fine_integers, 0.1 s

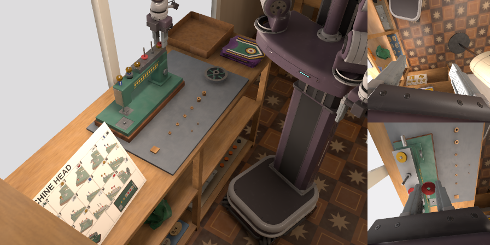R 416 -452 325, 1 -1 -100, -35 94 -1, 29. L 294 359 432, 0 0 -100, 0 100 0, 94. Base. Camera 1114 640 1230, -41 -55 -73, -80 60 -1
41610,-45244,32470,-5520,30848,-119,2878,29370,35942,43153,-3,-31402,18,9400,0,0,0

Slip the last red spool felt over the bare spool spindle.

42935,-48457,33483,-5515,30869,-145,1879,29389,35913,43160,-1,-31411,6,9400,-7,-2,-1
